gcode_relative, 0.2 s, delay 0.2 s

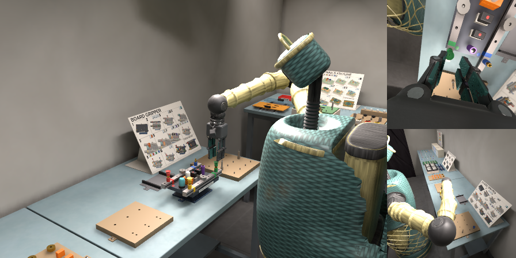R 504 -194 137, 0 1 -100, 100 -4 0, 30. Base. Camera -265 1153 783, 52 -79 -32, -83 -55 0

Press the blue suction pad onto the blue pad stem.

G91 G1 X20.7 Y-39.4 Z-4.2 A-0.2 B0.0 C0.0 S30.2
